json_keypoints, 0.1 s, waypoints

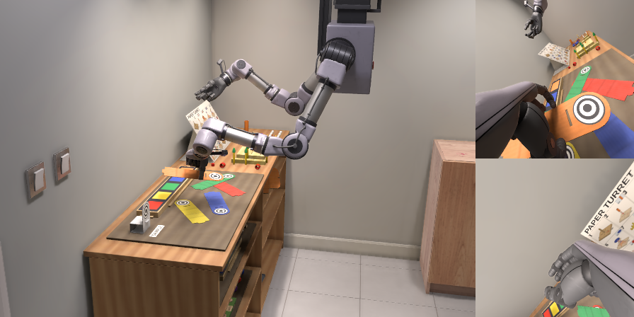R 657 -171 359, 27 96 -8, 69 -26 -67, 18, tips 15 30 124, 22 63 126, 5 63 125, -11 40 66, -27 37 60. L 542 265 125, 16 -16 -97, -41 89 -21, 37, tips 15 -11 113, 24 -81 115, 5 -45 63, -12 -43 56, -28 -40 51. Base. Camera -30 2246 853, 20 -93 -31, -98 -21 0
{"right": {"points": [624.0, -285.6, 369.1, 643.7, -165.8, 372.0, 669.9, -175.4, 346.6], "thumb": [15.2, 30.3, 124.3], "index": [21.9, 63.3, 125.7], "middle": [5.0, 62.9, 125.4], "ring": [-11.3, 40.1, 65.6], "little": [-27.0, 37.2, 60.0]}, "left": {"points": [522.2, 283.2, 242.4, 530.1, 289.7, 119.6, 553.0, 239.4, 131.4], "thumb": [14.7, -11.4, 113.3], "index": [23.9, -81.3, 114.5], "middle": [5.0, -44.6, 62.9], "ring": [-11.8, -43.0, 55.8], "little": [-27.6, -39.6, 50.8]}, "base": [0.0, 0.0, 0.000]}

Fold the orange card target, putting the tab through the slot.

{"right": {"points": [631.9, -273.5, 359.0, 651.2, -153.6, 361.9, 677.6, -163.2, 336.6], "thumb": [15.3, 29.7, 124.5], "index": [22.0, 63.2, 125.7], "middle": [5.0, 63.1, 125.5], "ring": [-11.3, 40.1, 65.5], "little": [-26.9, 37.2, 59.8]}, "left": {"points": [541.8, 206.6, 272.8, 560.7, 202.5, 152.5, 571.6, 163.7, 162.7], "thumb": [16.7, -26.5, 110.2], "index": [22.9, -66.8, 110.3], "middle": [5.0, -44.6, 62.8], "ring": [-11.7, -43.0, 55.8], "little": [-27.2, -38.8, 51.3]}, "base": [-0.1, -0.2, 0.000]}
